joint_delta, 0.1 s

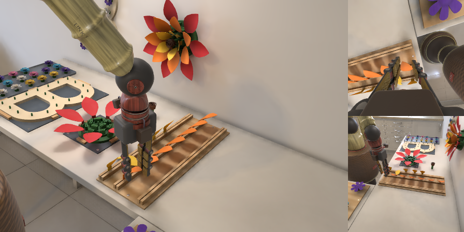R joints 27 -2 44 101 9 36 59, 458 -185 73, 6 7 -100, -100 5 -6, 35. Torso joints 220. Base. Camera 53 -737 647, 59 62 -51, 74 -66 6

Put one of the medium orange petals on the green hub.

R490469489516491531399499 B500500500
